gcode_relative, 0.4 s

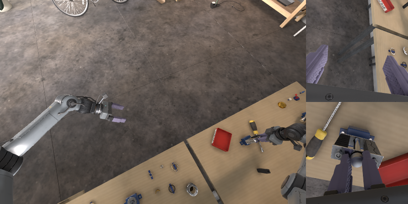R 300 -701 153, 0 0 -100, -75 67 0, 21. L 462 170 260, -4 -80 -59, -89 -24 38, 94. Base. Camera 219 -3 971, 40 -2 -92, -4 -100 0

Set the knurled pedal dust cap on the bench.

T1 G91 G1 X0.2 Y-0.5 Z3.4 A0.1 B0.4 C47.5 S0.0
